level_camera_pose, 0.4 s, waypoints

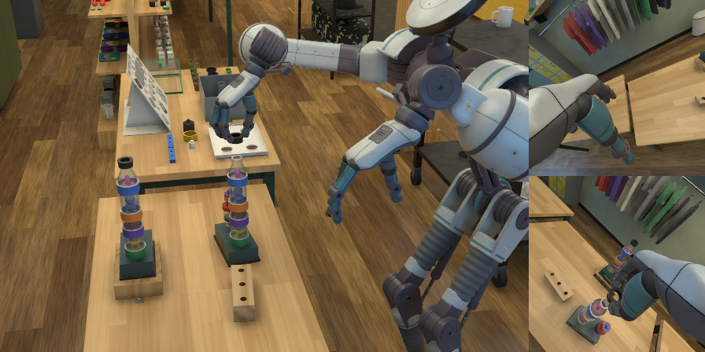R -85 718 1677, 0 100 0, -88 0 -48, 32, tips 21 31 153, 33 83 154, 8 83 154. L 188 621 1106, -1 100 -1, 90 1 43, 119, tips 22 14 152, 30 -130 154, 6 -130 154. Base. Camera 1123, 0 45 89, 100 1 0
R479680669500600500412500452032t500500500i500500500m500500500 L547655527499600499590501543119t500500500i500500500m500500500 B500500500

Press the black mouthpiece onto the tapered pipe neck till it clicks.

R479687670501600501412501452017t501524493i498487496m500489496
